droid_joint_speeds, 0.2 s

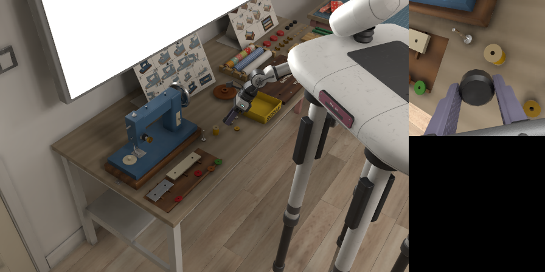R joints 52 97 -110 126 -83 37 7, 620 177 97, 2 57 -82, 86 -43 -28, 39. Torso joints 637. Base. Camera -644 831 1266, 69 -29 -66, -39 -92 0

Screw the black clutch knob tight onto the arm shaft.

[0.21, -0.46, 0.23, -0.29, 0.70, 0.35, -1.45, 0.69, 0.000, 0.000, 0.000, 0.00]
